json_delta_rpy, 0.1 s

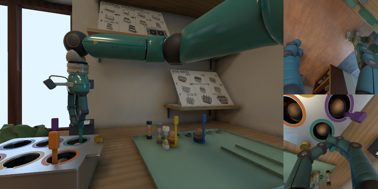R 572 -196 146, 11 -5 -99, 99 3 11, 0, tips 0 -6 145, 12 0 143, -12 11 147. L 246 470 242, 0 0 -100, 0 -100 0, 126, tips 0 75 145, 12 -74 147, -12 -74 147. Base. Head -46 0. Camera 167 -65 231, 70 -72 0, -72 -70 0

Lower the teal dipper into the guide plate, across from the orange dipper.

{"right": {"position": {"x": 0.4, "y": 0.4, "z": 0.2}, "rotation": {"roll": 0.0, "pitch": 0.0, "yaw": -0.5}, "thumb": {"thumb_x": 0.0, "thumb_y": -3.2, "thumb_z": 2.1}, "index": {"index_x": 0.0, "index_y": 1.4, "index_z": 1.2}, "middle": {"middle_x": 0.0, "middle_y": 1.3, "middle_z": 0.5}}}
